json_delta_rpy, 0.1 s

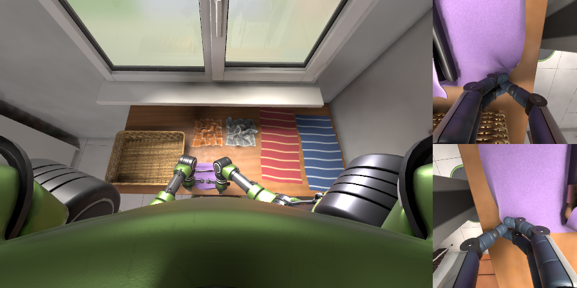R 200 -28 17, -4 0 -100, 100 -6 -4, 0, tips 0 -4 145, 12 6 146, -12 0 145. L 213 150 17, -4 0 -100, -99 11 4, 0, tips 0 1 145, 12 -2 146, -12 -3 146. Base. Head 0 69. Camera 87 0 1027, 36 0 -93, 0 -100 0

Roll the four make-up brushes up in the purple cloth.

{"right": {"position": {"x": 0.5, "y": 0.0, "z": 3.0}, "rotation": {"roll": 0.1, "pitch": -0.3, "yaw": 0.0}}, "left": {"position": {"x": 0.6, "y": 0.0, "z": 3.0}, "rotation": {"roll": 0.2, "pitch": -0.3, "yaw": 0.3}}}
